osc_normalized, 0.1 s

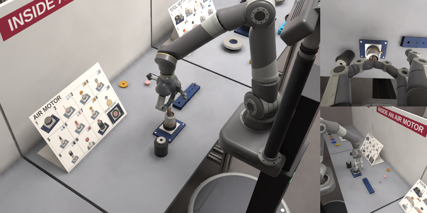R 433 132 150, -3 0 -100, 1 -100 0, 0, tips 0 -12 158, 30 95 176, 0 7 160, -30 98 175. Base. Camera -190 1100 1311, 40 -58 -71, -82 -57 1

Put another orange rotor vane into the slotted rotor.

[0.001, 0.004, -0.014, 0.011, 0.005, -0.014, 0.99, 0.000, 0.000, 0.000, 0.000, 0.000, 0.000, 0.000, 0.000, 0.000, 0.000, 0.000, 0.000, 0.000, 0.000, 0.000]
